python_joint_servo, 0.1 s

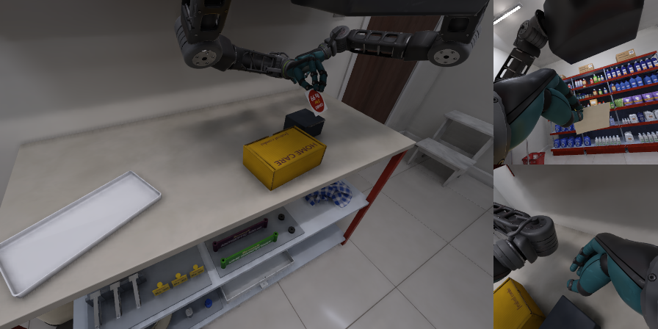R joints 3 42 -25 102 92 -63 -6, 377 -138 1049, -53 57 -63, 79 60 -12, 16, tips 15 31 124, 21 63 125, 4 62 125, -12 63 121. L joints 40 10 -87 75 -42 101 94, 156 -44 1106, -90 5 -44, 43 34 -83, 0, tips 15 -39 124, 20 -49 125, 4 -50 124, -12 -47 121. Torso joints 597. Base. Camera -356 405 1359, 68 -32 -66, -38 -92 5
right.servo_j([0.049, 0.736, -0.429, 1.776, 1.606, -1.105, -0.105])
right.gripper.move(0.016)
right.move_thumb(0.015, 0.031, 0.124)
right.move_index(0.021, 0.063, 0.125)
right.move_middle(0.004, 0.062, 0.125)
right.move_ring(-0.012, 0.063, 0.121)
left.servo_j([0.696, 0.172, -1.513, 1.311, -0.729, 1.765, 1.642])
left.gripper.move(0.000)
left.move_thumb(0.015, -0.039, 0.124)
left.move_index(0.020, -0.049, 0.125)
left.move_middle(0.004, -0.050, 0.124)
left.move_ring(-0.012, -0.047, 0.121)
torso.move(0.597)
base.move(0.000, 0.000, 0.000)

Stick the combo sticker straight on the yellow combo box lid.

right.servo_j([0.053, 0.736, -0.429, 1.773, 1.607, -1.109, -0.106])
left.servo_j([0.698, 0.169, -1.512, 1.308, -0.729, 1.764, 1.641])
left.move_thumb(0.017, -0.050, 0.120)
left.move_index(0.020, -0.042, 0.122)
left.move_middle(0.004, -0.046, 0.123)
base.move(-0.006, 0.047, -0.092)
